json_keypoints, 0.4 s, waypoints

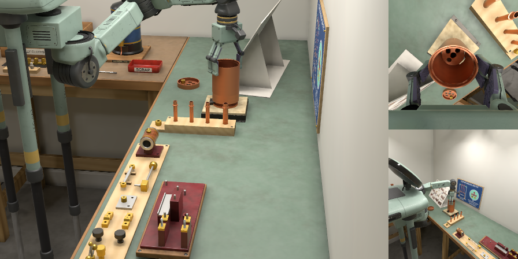R 691 112 152, -1 0 -100, -76 -65 1, 88. Camera 852 -1664 783, -13 89 -43, 99 14 -1
{"arm": {"points": [691.4, 112.3, 271.9, 731.6, 147.5, 151.7, 649.5, 76.9, 152.2]}}

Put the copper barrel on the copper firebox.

{"arm": {"points": [691.4, 112.1, 271.5, 728.1, 144.2, 151.3, 653.2, 79.9, 151.7]}}
